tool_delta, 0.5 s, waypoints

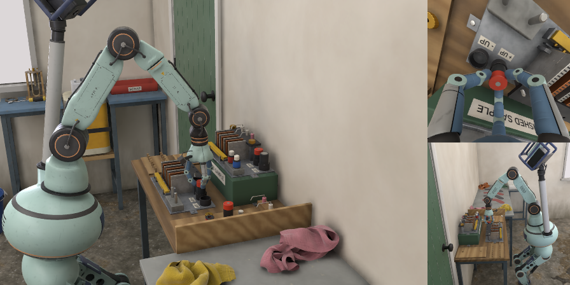R -57 720 1636, 0 100 0, -32 0 95, 28, tips 0 -23 146, 18 10 146, -19 11 147. Base. Camera 782, 0 33 94, 100 1 0

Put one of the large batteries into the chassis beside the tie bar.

R500500512500500500485t500505498i493496497m507496497
